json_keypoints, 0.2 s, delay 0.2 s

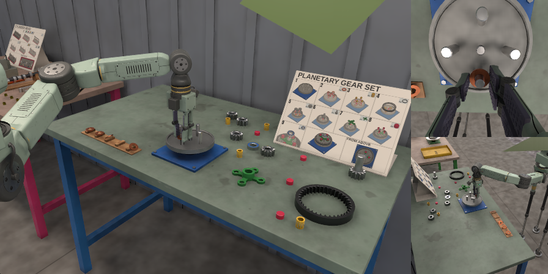R 783 -155 94, 0 0 -100, -14 -99 0, 31. Base. Camera -124 -720 600, 80 42 -44, 47 -88 1
{"arm": {"points": [783.1, -155.5, 214.4, 786.5, -129.6, 94.4, 779.5, -180.5, 94.3]}, "base": [0.0, 0.0, 0.000]}

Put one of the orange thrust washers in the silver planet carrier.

{"arm": {"points": [783.0, -155.9, 203.8, 785.8, -134.7, 83.9, 780.0, -176.2, 83.7]}}
